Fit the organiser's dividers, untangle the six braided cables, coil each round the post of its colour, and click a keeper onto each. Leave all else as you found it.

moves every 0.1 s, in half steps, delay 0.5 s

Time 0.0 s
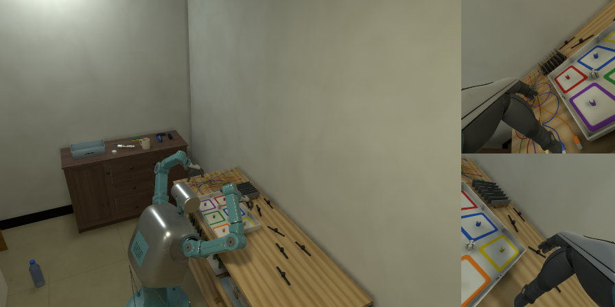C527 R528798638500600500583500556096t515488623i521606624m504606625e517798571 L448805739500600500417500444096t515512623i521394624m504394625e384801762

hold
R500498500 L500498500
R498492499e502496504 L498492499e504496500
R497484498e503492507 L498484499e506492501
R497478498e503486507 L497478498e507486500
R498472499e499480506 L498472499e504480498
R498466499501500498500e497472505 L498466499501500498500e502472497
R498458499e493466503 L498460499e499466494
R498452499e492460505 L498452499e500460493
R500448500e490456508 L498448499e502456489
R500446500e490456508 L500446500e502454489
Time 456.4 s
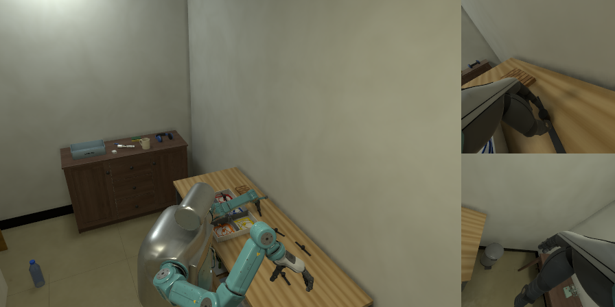C527 R558716437500600500597500478096t515488623i521606624m504606625e497724416 L562844708533594505515500401020t515478624i515429625m506457574e488803640

hold
Lt500495500i500504500
Lt500496500i500504500
Lt500496500i500504500
Lt500496500i500504500
Lt500496500i500504500
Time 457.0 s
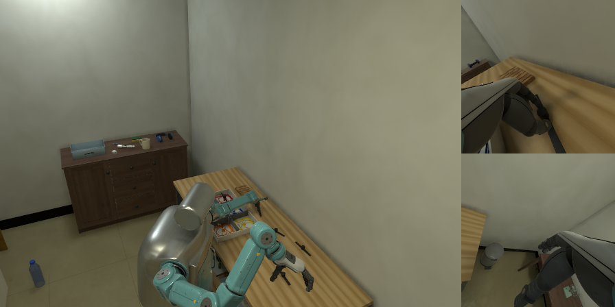C527 R558716437500600500597500478096t515488623i521606624m504606625e497724416 L562846708533594505515500401017t515475624i515430625m506457574e489803639

Lt500500499i500501500
Lt500493498i501507498m500500499
Lt501486495i502514495m500500497
Lt502481494i503518494
Lm500500497
Lm500500497
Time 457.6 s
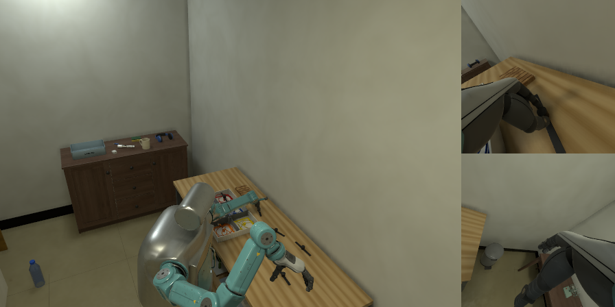C527 R558716437500600500597500478096t515488623i521606624m504606625e497724416 L562846708533594505515500401008t516469625i515435626m506457574e489803639

Li502517494m500500497
Lm500500497
hold
Lm500500497
hold
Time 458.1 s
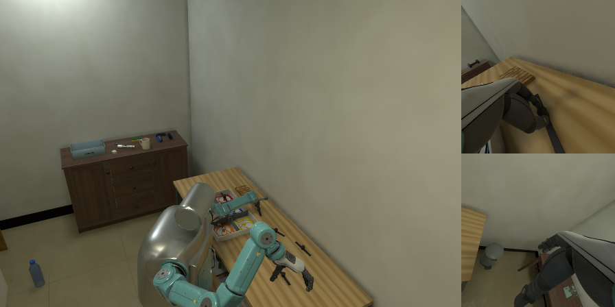C527 R558716437500600500597500478096t515488623i521606624m504606625e497724416 L562846708533594505515500401006t516468624i516437625m506457570e489803639

Lm500500497
L500498500
L500484500
L500464500m500499499
L496444500
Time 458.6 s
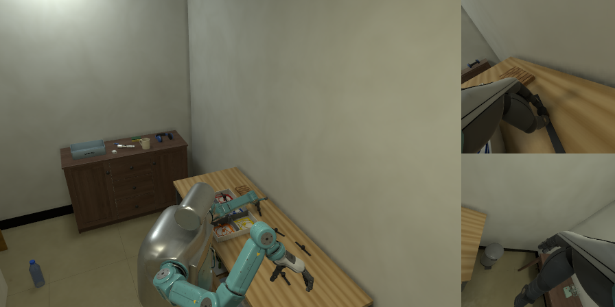C527 R558716437500600500597500478096t515488623i521606624m504606625e497724416 L562846708533594505515500401006t516468624i516437625m506457565e489803639

L487434502498504499500e480484518
L464440506498508499500e459488517
L438454509500514500500
L408474512500522500500
L386486517500528500500
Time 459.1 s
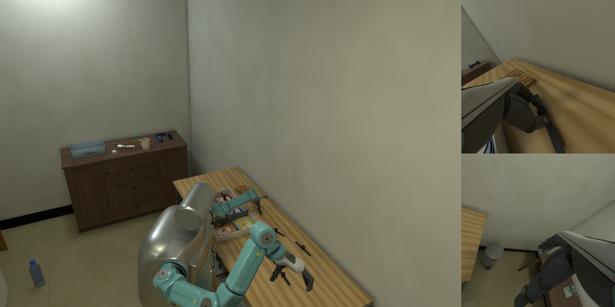C527 R558716437500600500597500478096t515488623i521606624m504606625e497724416 L562839708533594505515500401006t516468624i516437625m506456563e488802641

L371494519500530500500
L365496520500530500500
L363498521500532500500e401488481
L364498519500532500500
L364498519500532500500
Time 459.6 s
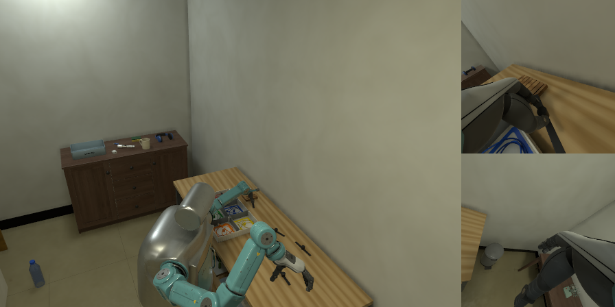C527 R558716437500600500597500478096t515488623i521606624m504606625e497724416 L544829710534594499499500400006t516468624i516437625m506456563e471802642

L364500519500532500500
L364500519502532501500
L366500519502532501500
L375502517500532500500
L387508515499528502500
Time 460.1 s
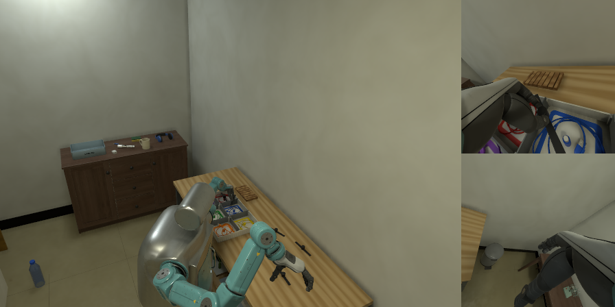C527 R558716437500600500597500478096t515488623i521606624m504606625e497724416 L508828714533594490471500404006t516468624i516437625m506456563e447800636

L414518513499522502500
L441524508502516501500
L467528503
L486526501501504503500
L497518501
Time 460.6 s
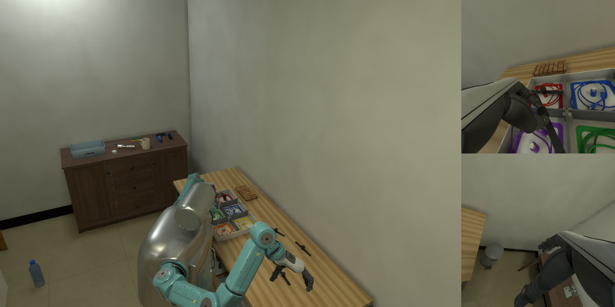C527 R558716437500600500597500478096t515488623i521606624m504606625e497724416 L475829718530594482447500415006t516468624i516437625m506456563e438791637

L502510501
L500506500
L500504500
hold
hold
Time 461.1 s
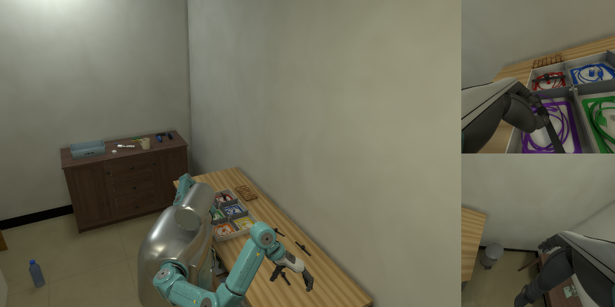C527 R558716436500600500597500478096t515488623i521606624m504606625e497724416 L466834719528594480440500420006t516468624i516437625m506456563e439788640

hold
L499502502
L499506502
L499508502
L499512502
L499512502
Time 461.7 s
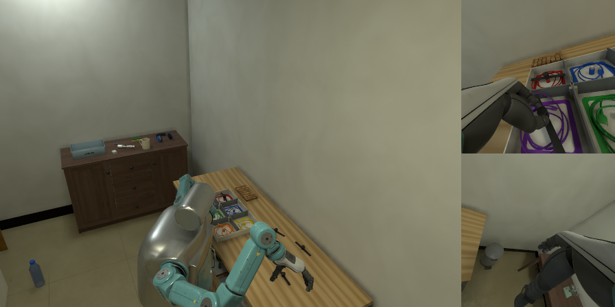C527 R558716437500600500597500478096t515488623i521606624m504606625e497724416 L466836719527594480440500420006t516468624i516437625m506456563e440788640

L500512500
L500510500
L500512500
L500512500
L500512500
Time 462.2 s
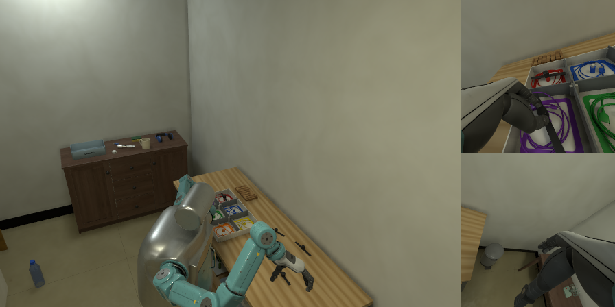C527 R558716437500600500597500478096t515488623i521606624m504606625e497724416 L466838719527594480440500420006t516468624i516437625m506456563e441788641

L500516500
L500520500
L500522500
hold
hold
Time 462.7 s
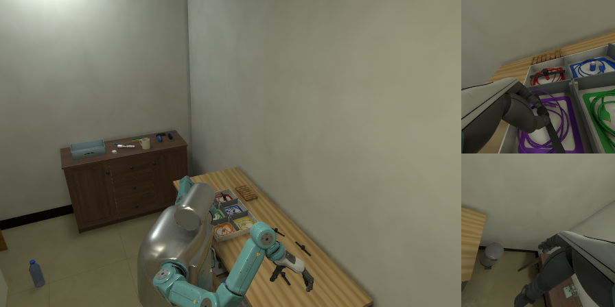C527 R558716436500600500597500478096t515488623i521606624m504606625e497724416 L466840719528594480440501420006t516468624i516437625m506456563e442789642

hold
L499526497
L499530497
L500532500
L500534500
L501536498
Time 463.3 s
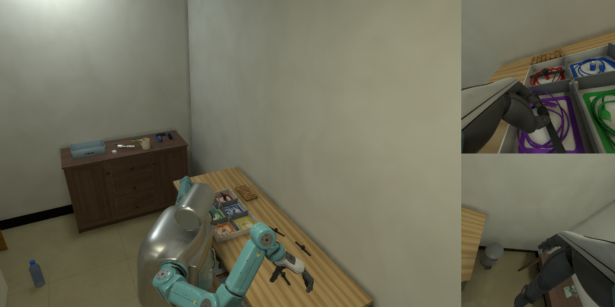C527 R558717436500600500597500478096t515488623i521606624m504606625e497724416 L466840720528594480440501420006t516468624i516438625m506456563e443788642

hold
hold
L501506506500500500500
hold
hold
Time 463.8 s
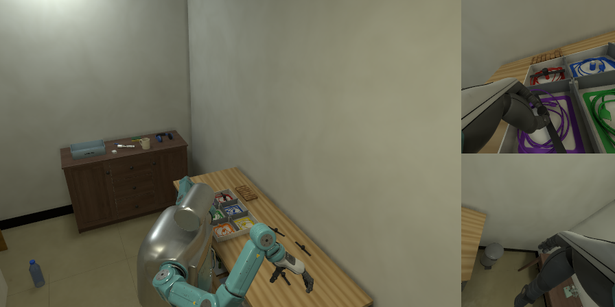C527 R558717435500600500597500478096t515488623i521606624m504606625e497724416 L466840720527594480440501420007t517468624i516438625m506456563e443788643

hold
hold
hold
L501502503500500500500
hold
hold
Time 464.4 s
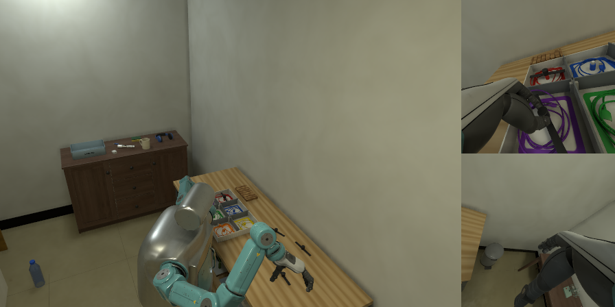C527 R558717436500600500597500478096t515488623i521606624m504606625e497724416 L466840720527594480439500420007t517470624i516439624m506456563e443788642

hold
L499510502t500488497i501509498
L498524499500498500500t500498500i500502500
L498534496t500501500i500499500
L499536497t500502500i500499499
Lt499503500i500499499
Lt499504501i500498500
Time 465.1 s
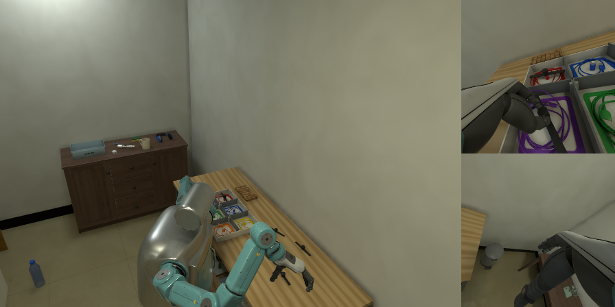C527 R558716436500600500597500478096t515488623i521606624m504606625e497724416 L466840720527594480439500421007t517470624i516439625m506456563e443788643

L499532497t499505501
L499528497t498505502i499497501
L499522497t497510502i499492501m500501503
L500510496t497511502i499489501m500500506
L503494495t496513502i499488502m500501507
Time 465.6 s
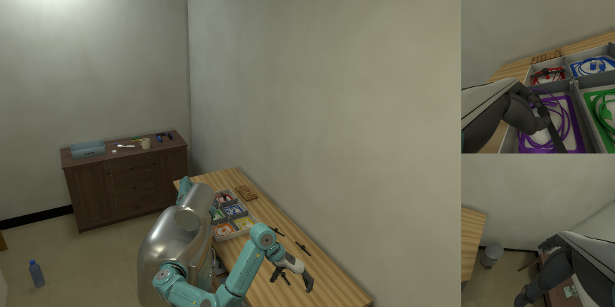C527 R558717436500600500597500478096t515488623i521606624m504606625e497724416 L466840720527594480440501420009t518470623i516437624m506456563e444788643

L511476490501504498500t496513502i499489502m500500506
L528460482506510499500i499498501m500500505
L552458469512520500500t500498500i500503500
L577472456513530501500t501495499i500505499m500500502
L600486444516538501500t501494499
L614496436521542501500m500500501
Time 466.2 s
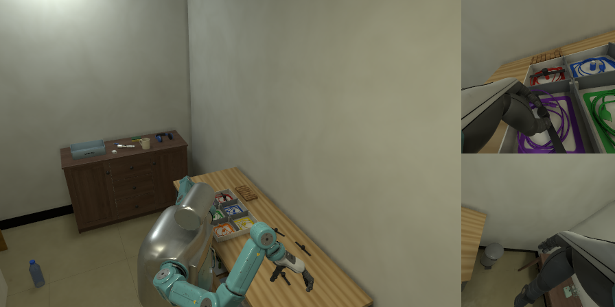C527 R558716437500600500597500478096t515488623i521606624m504606625e497724416 L466839719527594479440500420023t515480625i515426625m506457569e441789641

L620498431522544499500
L620498431521546501500
L620500431521546501500
L620500431521546501500
L619500432522546499500
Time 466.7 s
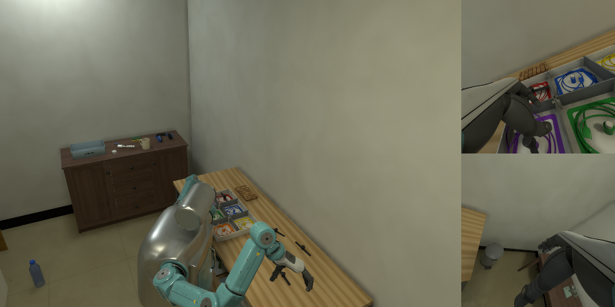C527 R558716437500600500597500478096t515488623i521606624m504606625e497724416 L482832711522596484425507434022t515479624i515428625m506457573e439794636

L619500432522546499500
L619500432521546501500
L620500431522546502500
L620500431522546502500
L617500431522546499500
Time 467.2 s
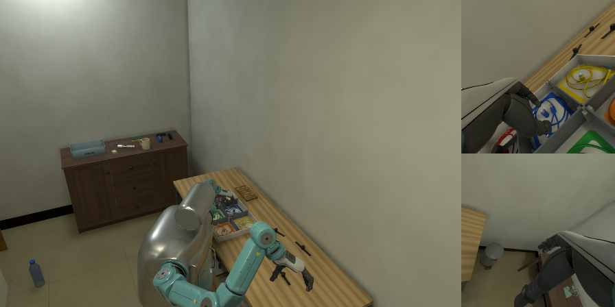C527 R558716437500600500597500478096t515488623i521606624m504606625e497724416 L516832692516599497404515476020t515478624i515429625m506457574e446803634

L617500431522546499500
L617500431521546501500
L617500431521546501500
L610504436521542501500
L596512444517538499500
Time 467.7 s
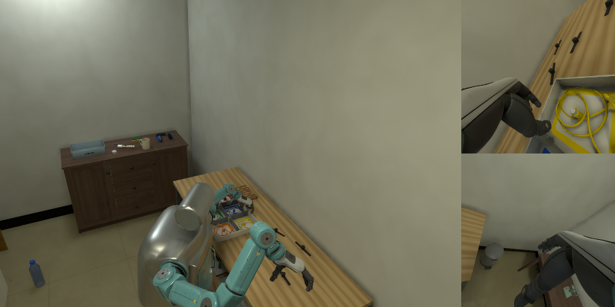C527 R558716437500600500597500478096t515488623i521606624m504606625e497724416 L544832677515598509402514515020t515478624i515429625m506457574e458803639

L577522456514530499500
L551534470509520501500
L529540483504512500500
L512538491
L504532498
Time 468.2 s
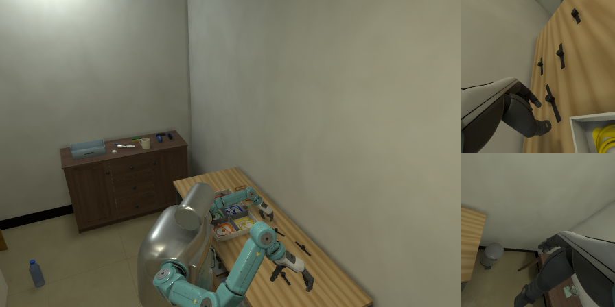C527 R558716437500600500597500478096t515488623i521606624m504606625e497724416 L575832660520596521417505555020t515478624i515429625m506457574e480797646

L500520500
L500510500
L500504500
hold
hold
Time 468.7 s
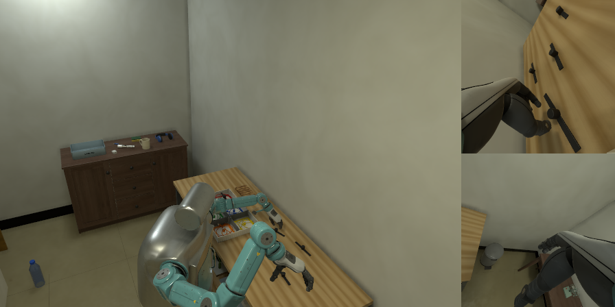C527 R558716437500600500597500478096t515488623i521606624m504606625e497724416 L587840654523594524427500569020t515478624i515429625m506457574e492796645

L497502498
L496506495503502499500
L498512496
L499518497
hold
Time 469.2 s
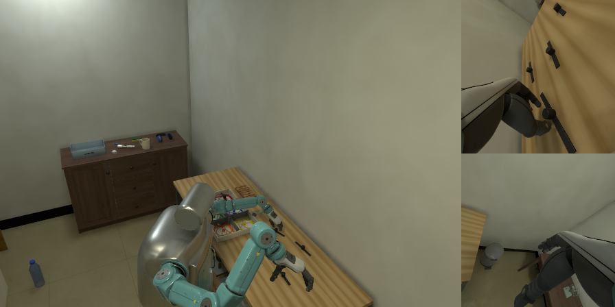C527 R558716437500600500597500478096t515488623i521606624m504606625e497724416 L587843654523594524427500568020t515478624i515429625m506457574e492797644

hold
hold
Lt500496500i500504500
hold
Li500504500
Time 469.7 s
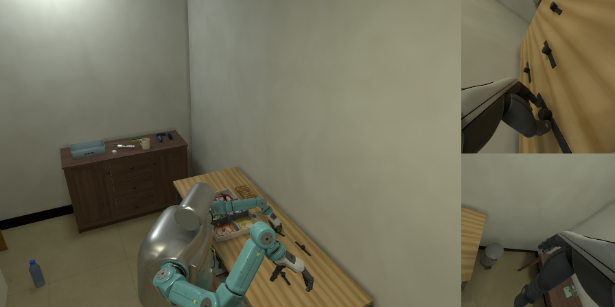C527 R558716437500600500597500478096t515488623i521606624m504606625e497724416 L587846653524594525428500569020t515478624i515429625m506457574e491798643

Lt500496500i500504500
Li500504500
Lt500496500i500504500
Lt500496500i500505500
Lt500496500i500505500
Lt500498499i500503499
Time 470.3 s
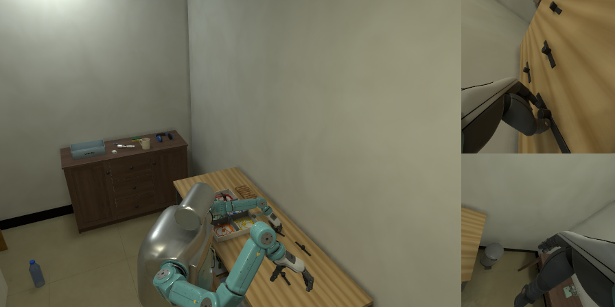C527 R558716437500600500597500478096t515488623i521606624m504606625e497724416 L587846653524594525428500569015t515474624i515432625m506457574e491798643

Lt501490497i502510497m500500498
L500502500t502483495i503516494m500500497
Lt502481494i503518494m500500497
Lt502481494m500500497
Li503518494m500500497
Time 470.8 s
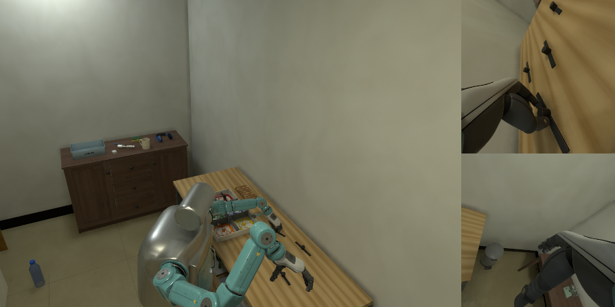C527 R558716437500600500597500478096t515488623i521606624m504606625e497724416 L587846653524594525428500569009t515471625i515437626m506457574e491798643

Lm500500497
Lm500500497
hold
Lm500500497
hold
L500498500m500500497
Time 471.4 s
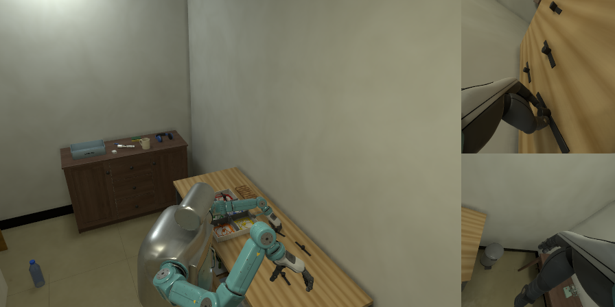C527 R558716437500600500597500478096t515488623i521606624m504606625e497724416 L587846653524594525428500569007t515469624i516438625m506456569e491798643

L500484500
L499466502
L497444505i502518493m500499499
L490434508
L470438522500504500500
L449452537500506500500
L424470554500508500500
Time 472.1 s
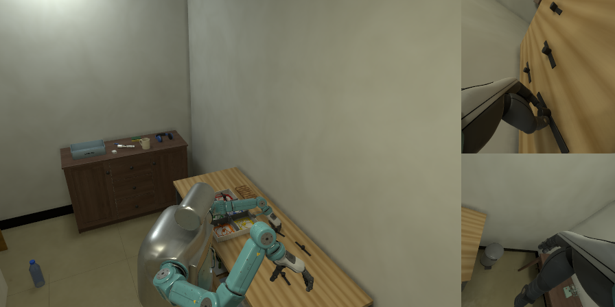C527 R558716437500600500597500478096t515488623i521606624m504606625e497724416 L587845653524594525428500569007t515469624i517438625m507456564e491798643

L406486569499510502500
L392496579499512502500
L389498582500512500500
L388500584500512500500
L388500584501512503500
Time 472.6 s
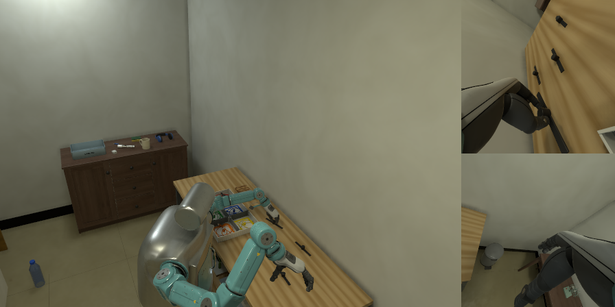C527 R558716436500600500597500478096t515488623i521606624m504606625e497724416 L581831657525594525429500571007t515469624i516439625m507455563e486793648

L385500584501512503500
L388500584501512503500
L394504578500512500500
L405508571500510500500
L424518554501508503500
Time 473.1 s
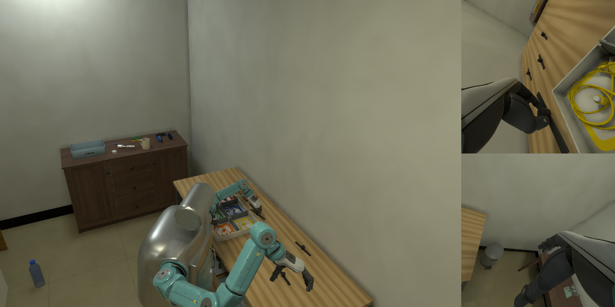C527 R558716437500600500597500478096t515488623i521606624m504606625e497724416 L551828678528594521438501578007t515469624i516439625m507455563e469793648

L445524539501506503500
L470528522
L488528509
L498522503t503481494
L499512502
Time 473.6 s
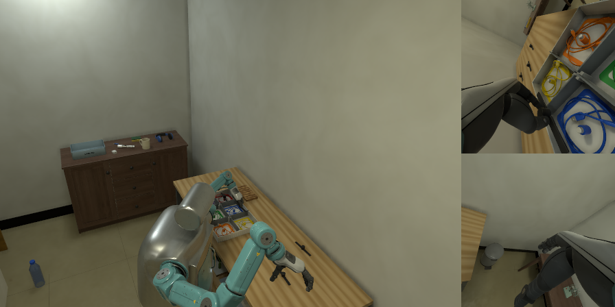C527 R558716437500600500597500478096t515488623i521606624m504606625e497724416 L526828696530594518445501584007t515469624i516439625m507455563e465788650

L502504501
L500504500
hold
hold
hold
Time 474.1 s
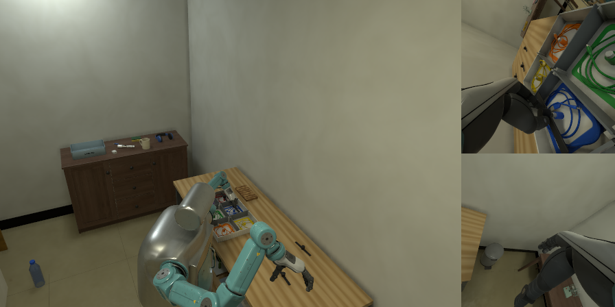C527 R558716437500600500597500478096t515488623i521606624m504606625e497724416 L518834701529594518447501585007t515469624i516439625m507455563e467785652

L498502499501500498500
L497506498502500492500
L496510500504500490500
L500510500
L502510501
L500510500
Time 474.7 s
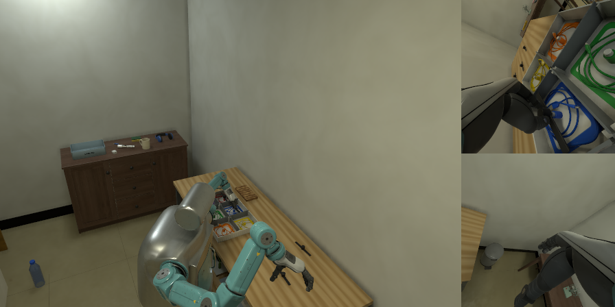C527 R558716437500600500597500478096t515488623i521606624m504606625e497724416 L518835701529594518447500585007t516469624i516439625m507455563e468785652

L500510500
L500514500
L500512500
L500512500
L498514499
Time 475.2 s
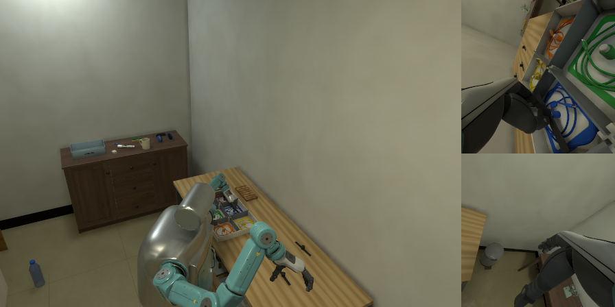C527 R558716437500600500597500478096t515488623i521606624m504606625e497724416 L518837701534592520447501585007t516469624i516439625m507455563e466788650

L500518500
L500520500
L500524500
L499526502t502481494
hold
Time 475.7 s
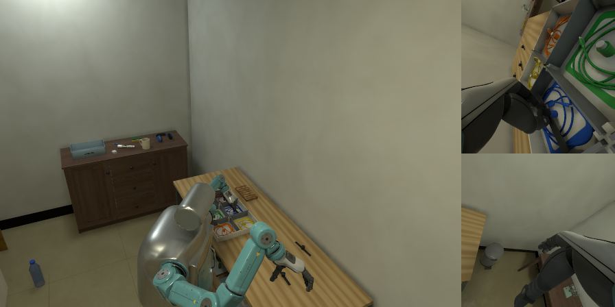C527 R558716436500600500597500478096t515488623i521606624m504606625e497724416 L518839701534592520448501585007t515469624i516439625m507455563e467788650

hold
L500520500t502485496i502513496
L500516500t501495499i501504499
L500508500t500501500i500499500
L500498500
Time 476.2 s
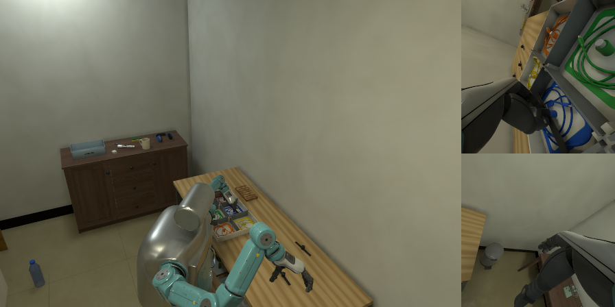C527 R558716436500600500597500478096t515488623i521606624m504606625e497724416 L518840701534592520448501585007t514470624i516439625m507455563e468788650

L500482500i500499500
L501466498t500501500i500499500
L509454489499502502500t500504500i500495500m500500501
L520452475t501506500i500492500m500502504e480494502
L539460451497502505500m500501507e480506495
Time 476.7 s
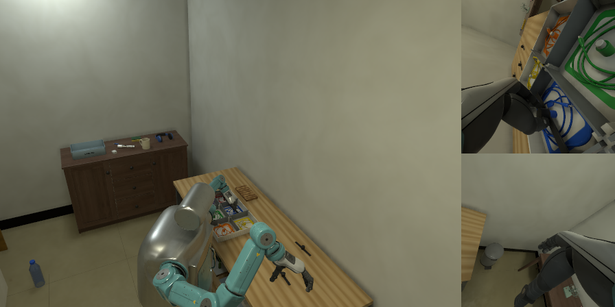C527 R558717436500600500597500478096t515488623i521606624m504606625e497724416 L518840701534592520448501585010t514472624i516438625m507455563e467788650

L553470429496504507500m500501507
L570484409494504510500m500500506
L581494395494506510500m500500504
L587500389493506512500m500499503
L587500389493506512500
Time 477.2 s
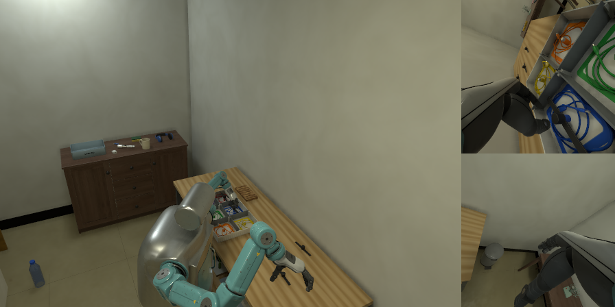C527 R558716437500600500597500478096t515488623i521606624m504606625e497724416 L521831698532593519448501586017t514476624i516431625m507457565e464787650

L588500387493506512500
L588502387493506512500
L590500388493506512500
L590500388494506510500e569478510
L590500388494504510500
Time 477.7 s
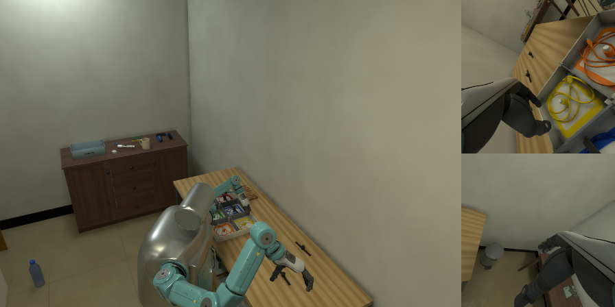C527 R558716437500600500597500478096t515488623i521606624m504606625e497724416 L540828673523596513452500588020t515478624i516429625m507457573e465792648

L587500389493504512500
L583500396494504510500
L576500406494504510500
L571506415493504507500
L569512418493504507500
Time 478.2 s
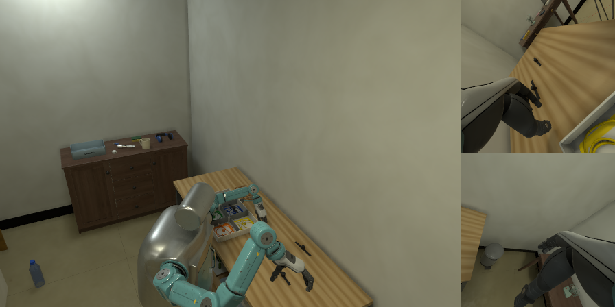C527 R558716437500600500597500478096t515488623i521606624m504606625e497724416 L563828644513599507456499590020t515478624i516429625m507456574e479791650

L559524431496504507500
L542534451
L521540473499500502500
L509538489
L503528499
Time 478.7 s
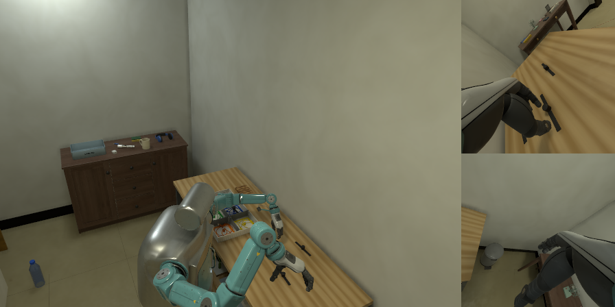C527 R558716437500600500597500478096t515488623i521606624m504606625e497724416 L583829619503600502460500592020t515478624i516429625m507456574e502785647

L502518501
L500510500
hold
hold
L501502503
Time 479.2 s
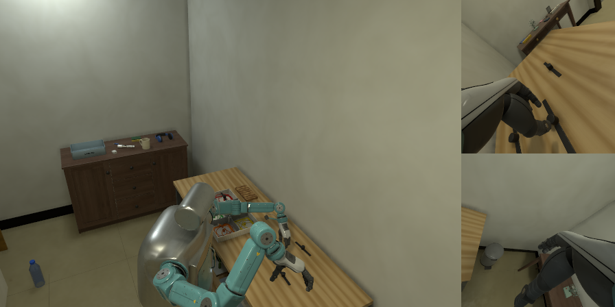C527 R558716437500600500597500478096t515488623i521606624m504606625e497724416 L590838609499600500461500592020t515478624i516429625m507456574e514792637

L501510503
L499518502500502500500
L497524501
L497524501
L500520500
L500516500
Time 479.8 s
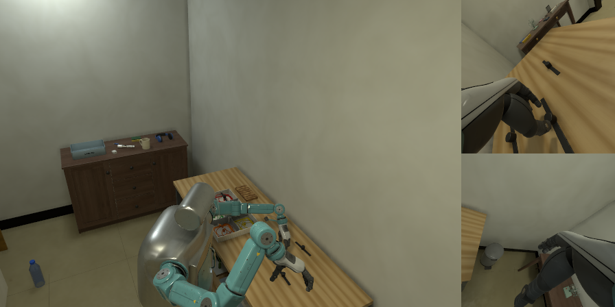C527 R558716437500600500597500478096t515488623i521606624m504606625e497724416 L590840609500600500461500592020t515478624i516429625m507456574e514793637

hold
L500504500
hold
Lt500495500i499503500
hold
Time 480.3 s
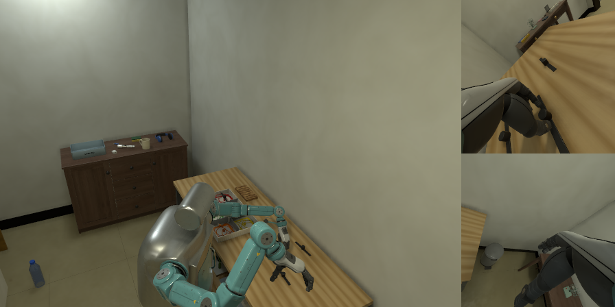C527 R558716437500600500597500478096t515488623i521606624m504606625e497724416 L590845610500600500462500592020t515478624i516429625m507456574e514795635

Li500503500
Lt500496500i500504500
Lt500496500
Li500504500
Lt500496500i500504500
Li500504500
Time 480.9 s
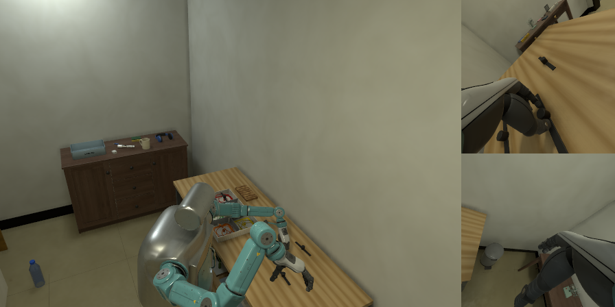C527 R558716437500600500597500478096t515488623i521606624m504606625e497724416 L590846610500600500462500592016t515474624i515431625m507456574e514795635

hold
Lt501490497i502510497m500500498
Lt502483494i503516494m500500497
Lt502482493i503517493m500500497
Lt502481494i503518494m500500497
Lm500500497
